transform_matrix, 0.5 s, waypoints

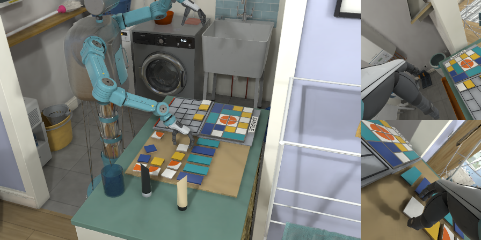R 493 -474 43, 0 0 -100, 97 -23 0, 64, tips 15 7 125, 21 86 126, 4 86 126. L 538 62 497, 0 0 -100, -100 0 0, 96, tips 15 12 123, 21 -106 124, 4 -106 125. Base. Camera 550 -1942 1084, -4 85 -52, 100 4 -1
right matrix: 0.226 0.974 0.000 0.493 0.974 -0.226 -0.001 -0.474 0.000 0.000 -1.000 0.043; gripper: 0.064; thumb: 0.015 0.007 0.125; index: 0.021 0.086 0.126; middle: 0.004 0.086 0.126
left matrix: 0.001 -1.000 0.000 0.538 -1.000 -0.001 0.000 0.062 0.000 0.000 -1.000 0.497; gripper: 0.096; thumb: 0.015 0.012 0.123; index: 0.021 -0.106 0.124; middle: 0.004 -0.106 0.125
base: 0.000 0.000 0.000

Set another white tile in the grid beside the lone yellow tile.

right matrix: 0.226 0.974 0.000 0.493 0.974 -0.226 0.000 -0.474 0.000 0.000 -1.000 0.026; thumb: 0.015 0.008 0.125
